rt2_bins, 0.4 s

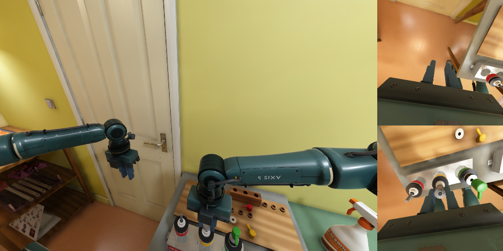R 342 44 161, 0 0 -100, -1 -100 0, 25. L 402 380 190, 1 0 -100, 0 -100 0, 24. Base. Camera 117 28 588, 86 28 -42, 31 -95 0

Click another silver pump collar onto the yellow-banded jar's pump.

0 126 128 112 127 111 129 227 128 128 128 128 128 128 200 128 128 128
